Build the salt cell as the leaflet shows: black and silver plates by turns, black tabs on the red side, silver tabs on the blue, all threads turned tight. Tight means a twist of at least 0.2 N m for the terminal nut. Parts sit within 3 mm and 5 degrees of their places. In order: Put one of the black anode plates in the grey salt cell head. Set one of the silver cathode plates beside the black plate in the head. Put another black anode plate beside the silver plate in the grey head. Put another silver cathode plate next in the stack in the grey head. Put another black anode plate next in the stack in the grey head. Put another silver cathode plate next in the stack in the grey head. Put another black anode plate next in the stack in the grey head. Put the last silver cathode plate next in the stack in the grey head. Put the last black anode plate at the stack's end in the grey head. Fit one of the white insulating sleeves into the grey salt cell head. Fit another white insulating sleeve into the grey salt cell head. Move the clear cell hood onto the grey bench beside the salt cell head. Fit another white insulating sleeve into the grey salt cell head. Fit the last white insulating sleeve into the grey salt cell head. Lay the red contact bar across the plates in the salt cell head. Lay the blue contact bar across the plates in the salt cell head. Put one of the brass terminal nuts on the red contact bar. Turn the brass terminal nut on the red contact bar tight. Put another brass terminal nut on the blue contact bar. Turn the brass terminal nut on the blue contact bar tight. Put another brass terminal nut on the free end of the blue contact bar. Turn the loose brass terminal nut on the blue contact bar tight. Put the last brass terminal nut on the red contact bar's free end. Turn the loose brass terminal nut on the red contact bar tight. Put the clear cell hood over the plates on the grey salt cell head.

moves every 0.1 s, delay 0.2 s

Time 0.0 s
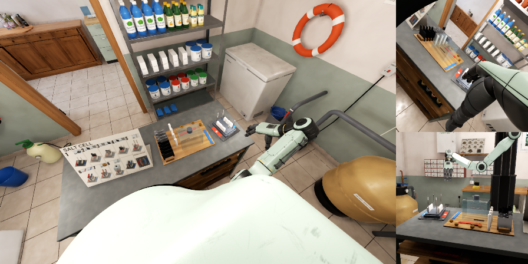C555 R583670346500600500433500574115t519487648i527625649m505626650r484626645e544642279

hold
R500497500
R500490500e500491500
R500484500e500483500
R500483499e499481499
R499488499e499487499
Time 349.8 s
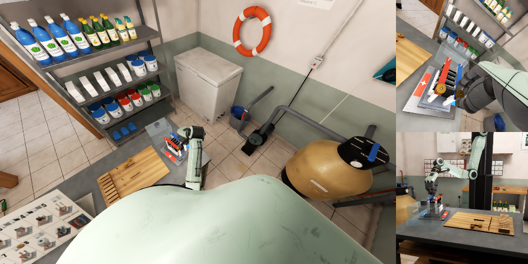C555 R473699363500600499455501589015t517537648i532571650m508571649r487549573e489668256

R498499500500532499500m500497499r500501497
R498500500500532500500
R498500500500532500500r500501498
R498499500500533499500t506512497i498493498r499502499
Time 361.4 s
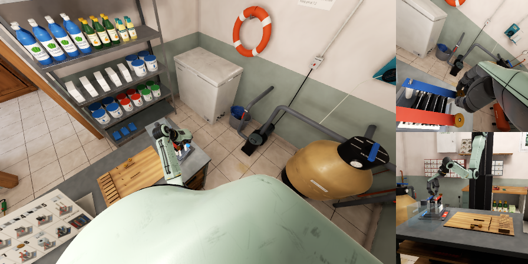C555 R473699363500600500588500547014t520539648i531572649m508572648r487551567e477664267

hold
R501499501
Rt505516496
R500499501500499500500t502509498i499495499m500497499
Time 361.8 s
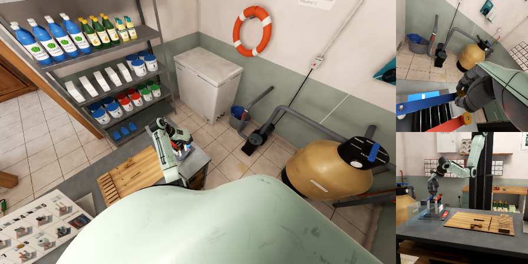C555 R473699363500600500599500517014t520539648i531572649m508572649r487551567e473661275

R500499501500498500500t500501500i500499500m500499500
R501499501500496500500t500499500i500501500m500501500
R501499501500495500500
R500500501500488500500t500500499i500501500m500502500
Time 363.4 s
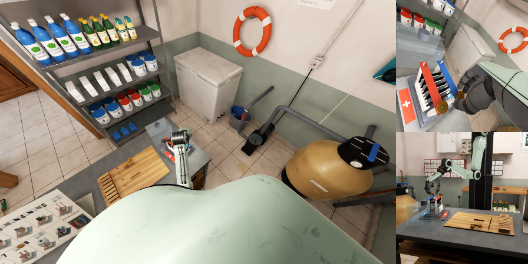C555 R473698363501600500499500600026t520533649i531579650m508579650r487549577e487668252

R501501500500467500500
R501500501500467500500
R500500500499466501500
R500500500499464501500
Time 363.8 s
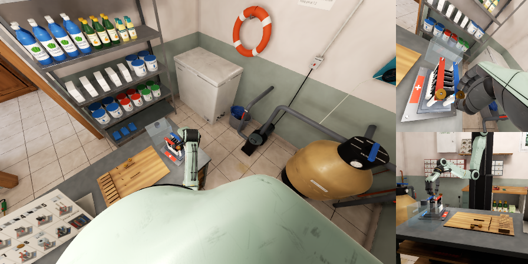C555 R473698363501600501451500587026t520533649i530579650m508579650r487548579e489667258

R501500500499462500500
R500500500499460500500t500503500i500498500m500496500
R500500500499457500500t500505500i500496500m500495500
R500500500499459500500m500494500
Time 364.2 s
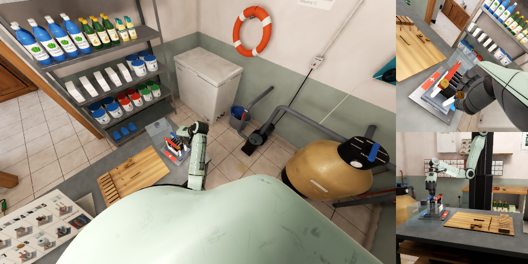C555 R473698363501600501415500553026t520533649i530579650m508579650r487548579e492664269

R500499501498477500500t499499500i500496500m500496500
R499499500498498500500t500501499i500501500m500499499
R499500499499520500500t501512497i499496499m499496498r500500499
R500500498500537500500t501518495i499494498m499494497r500500496
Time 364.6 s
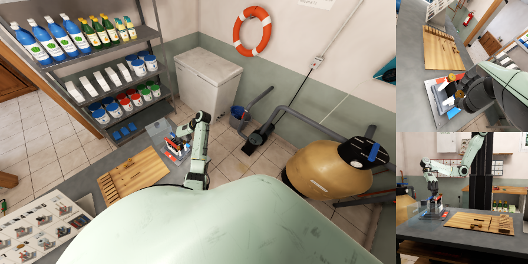C555 R473698363500600500400500504019t520535649i531575650m508573650r487548579e494658283

R500500498500543500500t502521494i499491498m499492497
R499500498500543500500t504522493i499491497m500492496r500500496
R498500499500540500500t505523492i499489496m500490495r500500497
R498500499501538500500t505524491i498489496r500500497
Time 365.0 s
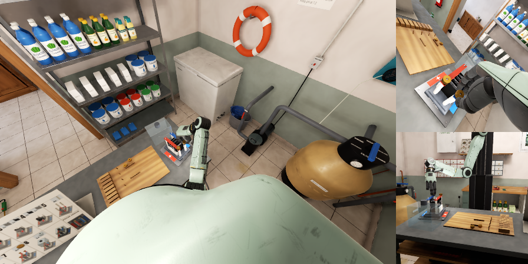C555 R473699363500600500416500554014t518539648i530574650m508571649r487548576e491665267

R498499499501536500500t506525492m499489496r500500497
R497499499501534500500t506524492m499490496r500501497
R497499500500533500500
R497499500500532500500t505522493i499490497m500491496r500501497
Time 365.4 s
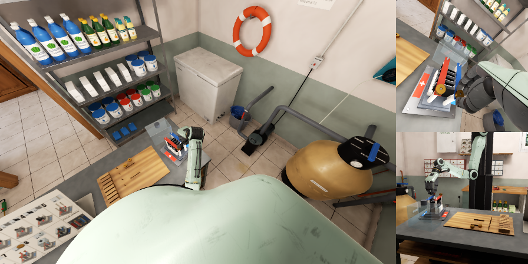C555 R473699363500600500453500588014t517539648i530573649m508571648r487549573e489667257

R497499500501532499500t505520494m500492497r500501497
R497499500501532499500t505519494i499491497m500493497
R497499501500532500500t505518494i499492497r500502499
R497500501500532500500t505517495i499492498
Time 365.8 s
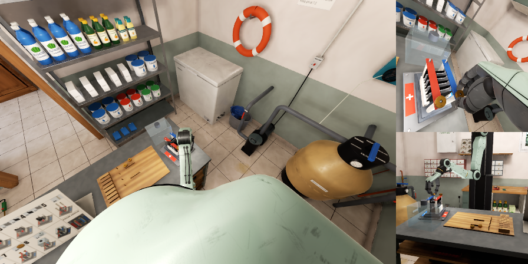C555 R473699363500600500501500600014t518539648i531573649m508570649r487550569e486668252

R497500501500533500500t505516495i499493498m500493497
R498499501500535500500
R498500502500537499500
R497499502500539499500
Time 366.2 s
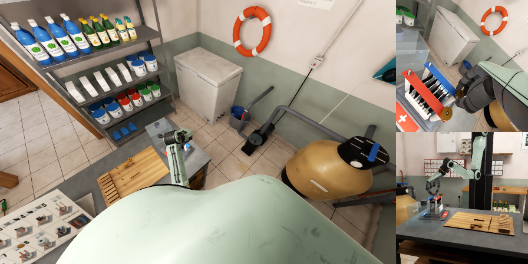C555 R473699363499600500554500584014t518539648i531573650m508571649r487552568e482667257

R498499502500541500500
R498499503499543500500
R498499503499534499500
R499499502500516499500
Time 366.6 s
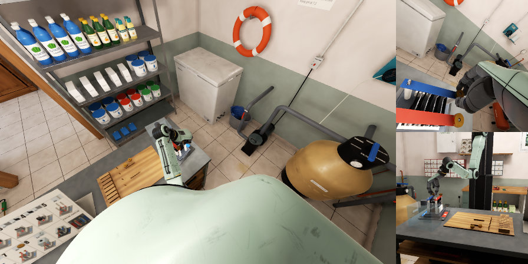C555 R473699363499600501592500538014t518539648i531573650m508571649r487552568e475662272

hold
Rt506517495
hold
R499499503500499500500t503508498i499496499m500497499
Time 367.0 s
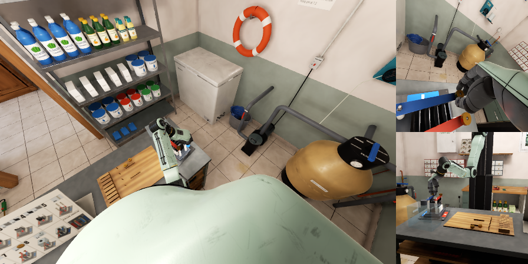C555 R473699363500600500599500517014t518539648i531573650m508571649r487552568e474661275

R499499503500497500500t499500500i500499500m500501500
R499499502500496500500t499499500i500501500
R499499502500496500500m500501500
R499500502500487500500t501500500i500501500
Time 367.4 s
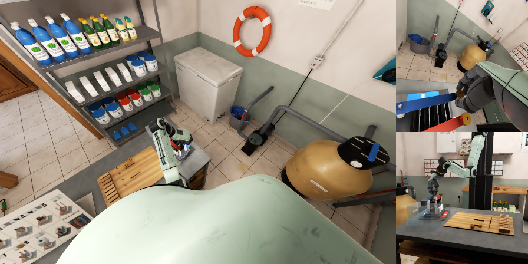C555 R473698363500600500598500520017t518537648i531574650m508572649r487552568e474661275

R500500501500471500500t501499500i500501500m500501500
R500500499500461500500t501496500i500504500m500503500
R500500499501460500500i500503500m500503499
R500500500501462501500
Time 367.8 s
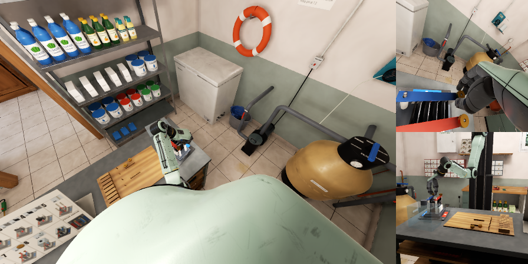C555 R473698363500600499587500549020t518536649i531576650m508574650r487552568e478665265

R500500500500464501500t500500499m500502500r500499501
R500500500501465500500t500501500m500502501r500498505
R501501500501467500500t501500500i500501500r500499506
R501501499500468501500m500501500r500499506
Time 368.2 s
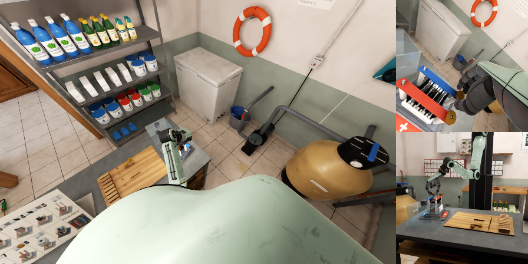C555 R473698363500600499551501586025t518533648i531578650m508577649r487552568e483667257

R501500499500468501500m500501500r500499506
R500500500500469501500r500498505
R500501500500469501500r500499504
R501501500500468500500
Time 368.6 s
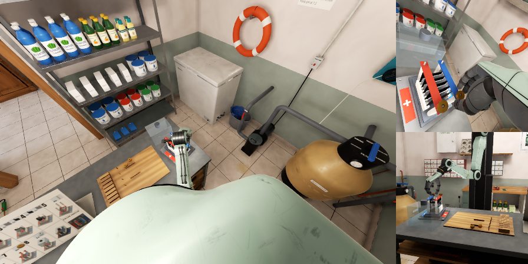C555 R473698363501600500497500600027t519533648i531579650m508579650r487549577e487668253

R501500500500468500500
R500500500499467501500
R500501500499466501500
R500500500499464500500
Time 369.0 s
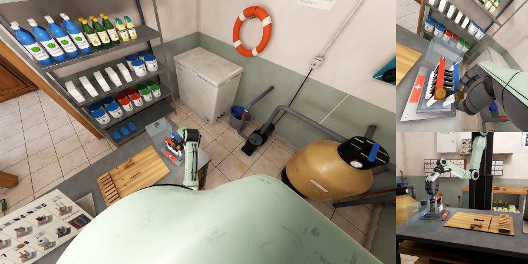C555 R473698363501600501455500589027t519533648i531579650m508579650r487549579e489667256

R501500500499462500500
R501500500499459500500t500502500i500497500m500497500
R500500500499457500500t500504500i500495500m500495500
R500500500498461500500
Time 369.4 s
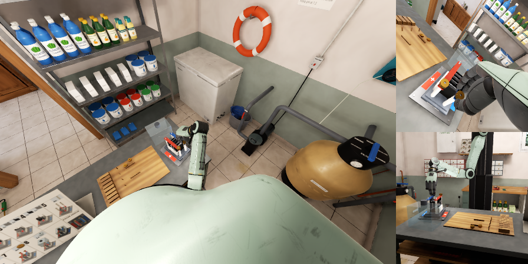C555 R473699363501600501411500545027t519533648i531579650m508579650r487549579e493662273

R500499500498478500500t500503500i500495500m500495500
R499499500499500500500t500503499i499499499m500499499
R499500499499523500500t501515496i499494498m499495497r500500497
R500500498499538500500t503527491i498489496m499490495
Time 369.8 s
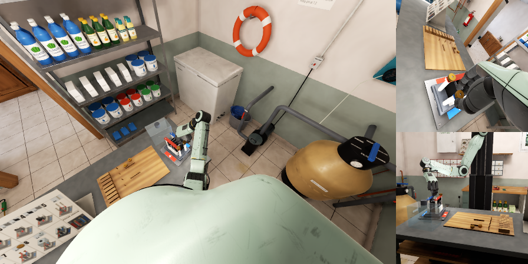C555 R473698363500600501400500503019t520535649i531574650m508574650r487549579e494658283

R499500498500543500500t504531488i498487495m499488494r500500496
R499500499500543500500t506530488i497485495m500488495r500500497
R498499500501540500500t506528489r500500497
R498499500501537500500t506527490m500489496r500500497
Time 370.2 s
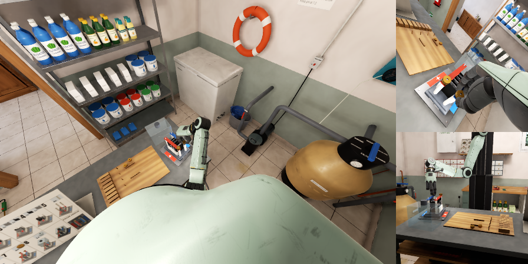C555 R473699363500600500413501549013t518539648i531572649m507571648r487549576e492663271

R498500500501535500500t505526490i498487495m499490496r500500497
R498500500500534500500t505523492i498488496m499491497r500501497
R498499500500533500500t505521493i499490496m500493497r500501497
R498500501500532499500t505519494i498491497m500494497r500501497
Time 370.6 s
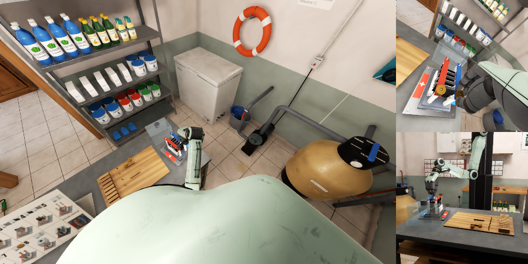C555 R473699363500600500460500592013t518539648i531572649m508570648r487549572e488668255

R498500501500532499500t505517495
R498500500501532500500t505516495i498493498m500495498r500501498
R498500501501532500500r500502499
R498500501500533499500
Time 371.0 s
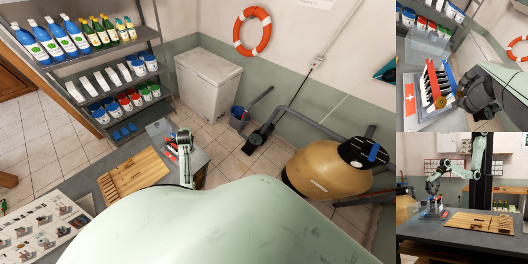C555 R473699363500600500508500600014t518538648i530572649m507570648r487550569e486668252

R498500501499534499500t505517495i499491497m500494498
R498500501500535500500
R499500501500537500500
R499500502499539499500
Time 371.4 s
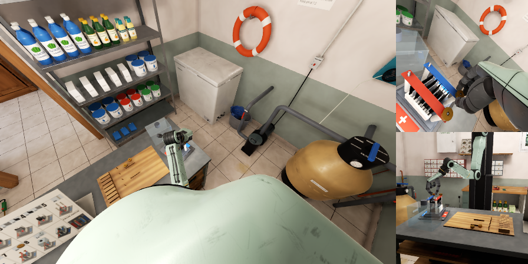C555 R473699363500600500550500587014t519539648i531573650m508571648r487552568e483668256

R499500502499541499500
R499499502499543500500
R499499502500532500500
R499499502500514499500
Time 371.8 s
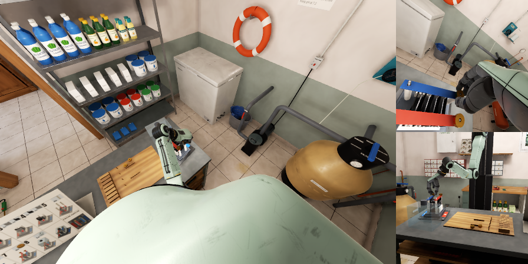C555 R473699363500600500590500544014t519538648i531572649m508570648r487552568e477664268

hold
hold
R500499501499498500500t503512497i498494498m500496498
R500500501499497500500t501503499i500498499m500499499
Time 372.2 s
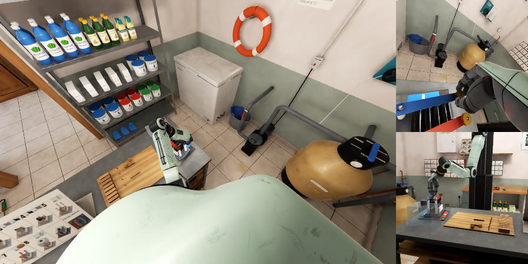C555 R473699363500600501599500517014t519539648i531572649m508571649r487552568e473661275

R500500501500496500500t499500500i500501500m500501500
R500499501500493500500t500499500
R499500501500479500500i500501500m500501500
R499500501500464500500t500499500i500501500m500501500
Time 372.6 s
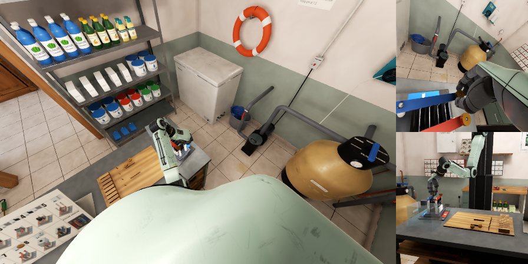C555 R473699363500600500598500521016t519537648i531573649m508571648r487552568e474661274

R500500500501460500500t500497500i500503500m500503500
R500500500501461500500t500496500i500503500m500504500
R500500500501463500500
R500500500500465501500t501500500i500502500m500503500r500499502
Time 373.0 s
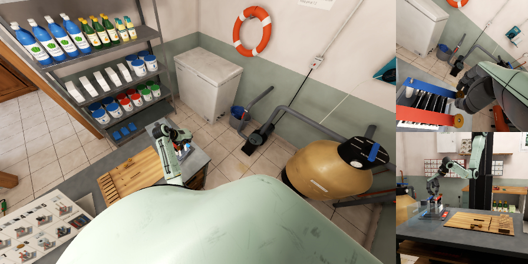C555 R473698363501600499573500568021t519535648i531575650m508575649r487552568e481666260

R500500500500466501500t501501500r500498506
R501500500501467501500t501501500i500502500r500497508
R501501499501468501500m500501501r500498508
R500501499500469500500t500499500i499501500r500499506
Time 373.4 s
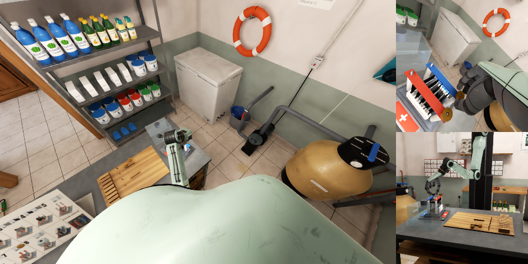C555 R473698363501600499534500594025t519533648i531578650m508578649r487551570e485668254

R500501500500469500500
R500501500500469501500r500500502
R501500500499468501500
R501500500499467500500
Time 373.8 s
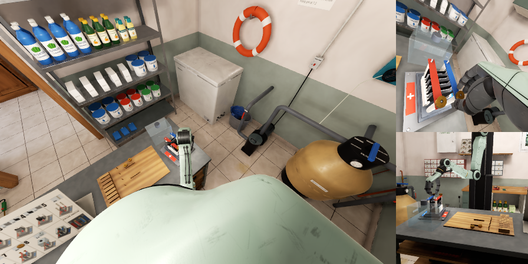C555 R473698363501600500479500598027t519533648i530579650m508579650r487549579e488668254

R500500500500467500500
R500501500499465501500
R500501500499462501500
R501500500499460500500t500501500m500498500
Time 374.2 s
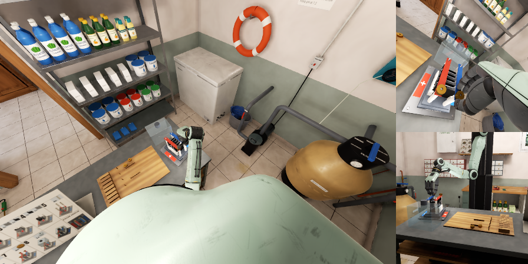C555 R473698363501600501434500575027t519533648i530579650m508579650r487549579e491666263

R501500500499458500500t500504500i500497500m500495500
R500499500499457500500
R500499500498469500500t500504500i500496500m500495500
R500499500498489500500t500499500i500496500m500495500
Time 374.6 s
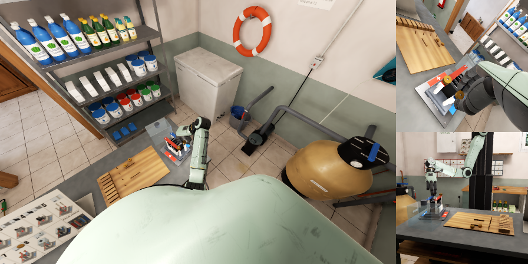C555 R473699363500600501402500522023t519535648i530578650m508576650r487549579e494659280

R499500499499501500500m500495500
R499500499500505500500i500496500m500498500
R500500499500516499500i500496500m500500499
R501500499499532499500i500496500
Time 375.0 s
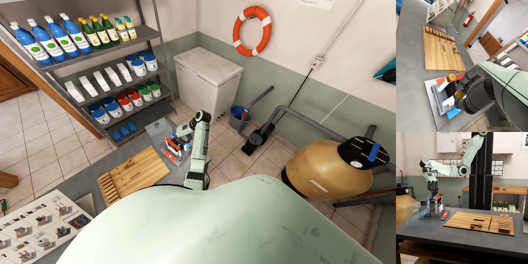C555 R473698363500600501400500505019t519534649i530573650m508571650r487549579e494658283

R500500499500541500500t501510498i500497499m500495498r500500499
R500500499501542500500t502522494i498492497m500488496r500500497
R500500500501540500500t504532488i497486494m499483493r500500496
R500500500501538500500t504531488i497485494m499483492
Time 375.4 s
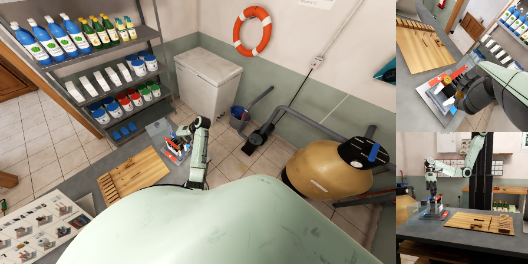C555 R473698363500600500415501552016t519536648i531571650m508571650r487549579e492664268

R500500500501535500500t504532488i498484494m499483492r500500497
R499500500500533500500t503531488r500500497
R499500500500532500500r500500497
R499500500500532499500i497486495r500501497
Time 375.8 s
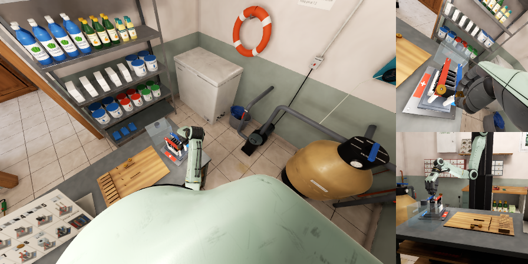C555 R473698363500600500456500590013t520538648i531570649m508569650r487549575e489668256

R499500500500532499500r500501497
R499500500501526499500
R499500500501513499500r500501497
hold
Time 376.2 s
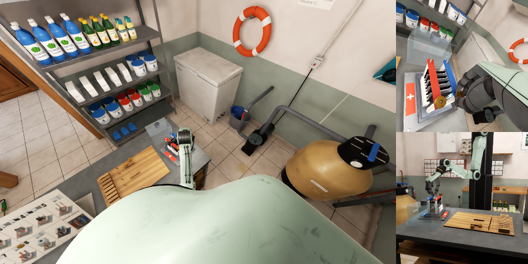C555 R473698363500600500503500600012t520538648i532569649m508569650r487550571e486668252

R499500500499500500500
Rt503528490i497488495m499484492r499501498
Rt503531488i496487494m499483491
R499500500500505500500
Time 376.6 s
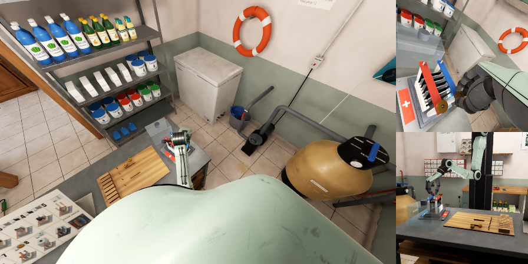C555 R473698363500600500510500599012t519538648i532569649m508570650r487550568e486668252

R499500500500518500500t504531488r500501500
R499500500500529500500m498482491
R499500500500534500500
R499500500500536500500
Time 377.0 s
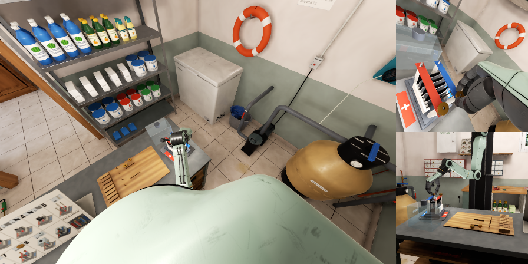C555 R473698363500600500528500596013t519538648i531570649m508570650r486552567e485668253

R499500500499538500500
R500500500499540500500
R500500500499542499500
R499500500499543499500
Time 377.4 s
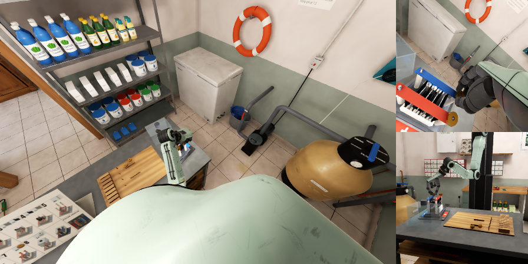C555 R473699363499600500575500566012t519538648i530570649m506569650r486552567e479665263

R499499499499535499500
R500499499499518500500
hold
R500499499500501500500
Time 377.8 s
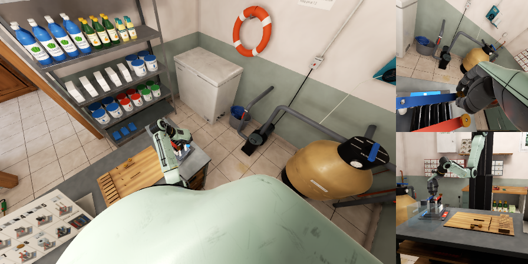C555 R473698363500600500598500518012t517539648i531570649m506570650r486552567e473661275

hold
hold
R500500499500498500500t504517495i499492498m501489495
R500500499500497500500t500502500i500499500m500499500
